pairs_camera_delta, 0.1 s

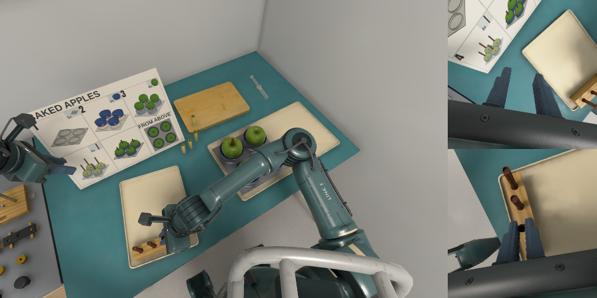R -170 254 621, -49 55 67, -26 -83 49, 10. L -417 45 573, 19 20 96, 83 49 -27, 32. Base. Camera 774, 2 -51 -86

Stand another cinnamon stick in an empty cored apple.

R: position x=+0 y=-8 z=-14 grip=-4 | L: position x=+0 y=+0 z=+0 | base forward=+0 left=+0 turn_left=+0.0
